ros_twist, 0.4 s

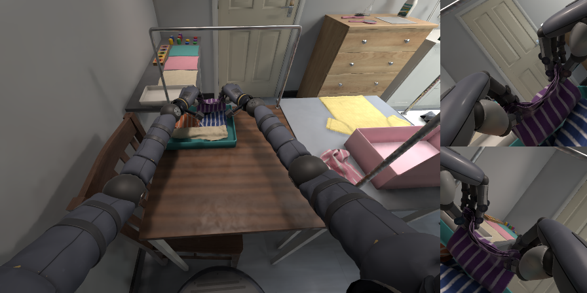R 835 -64 896, 61 34 -72, 63 35 69, 0, tips 14 38 125, 21 52 126, 3 51 126, -13 47 122, -27 49 109. L 830 38 895, 63 -28 -72, -66 29 -69, 0, tips 16 -41 123, 22 -54 126, 4 -54 125, -13 -48 122, -27 -51 110. Base. Head -4 48. Camera 129 -6 1347, 67 -5 -74, -7 -100 0

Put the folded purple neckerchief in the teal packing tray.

right_twist: {linear: {x: -0.060, y: 0.001, z: -0.037}, angular: {x: -0.04, y: 0.07, z: 0.00}}
right_gripper: {position: 0.000}
right_thumb: {thumb_x: 0.000, thumb_y: 0.000, thumb_z: 0.000}
right_index: {index_x: 0.000, index_y: 0.000, index_z: 0.000}
right_middle: {middle_x: 0.000, middle_y: 0.000, middle_z: 0.000}
right_ring: {ring_x: 0.000, ring_y: 0.000, ring_z: 0.000}
right_little: {little_x: 0.000, little_y: 0.000, little_z: 0.000}
left_twist: {linear: {x: -0.062, y: 0.001, z: -0.038}, angular: {x: 0.03, y: 0.08, z: 0.00}}
left_gripper: {position: 0.000}
left_thumb: {thumb_x: 0.000, thumb_y: 0.000, thumb_z: 0.000}
left_index: {index_x: 0.000, index_y: 0.000, index_z: 0.000}
left_middle: {middle_x: 0.000, middle_y: 0.000, middle_z: 0.000}
left_ring: {ring_x: 0.000, ring_y: 0.000, ring_z: 0.000}
left_little: {little_x: 0.000, little_y: 0.000, little_z: 0.000}
cmd_vel: {linear: {x: 0.000, y: 0.000}, angular: {z: 0.000}}
head: {pan: 0.00, tilt: 0.00}
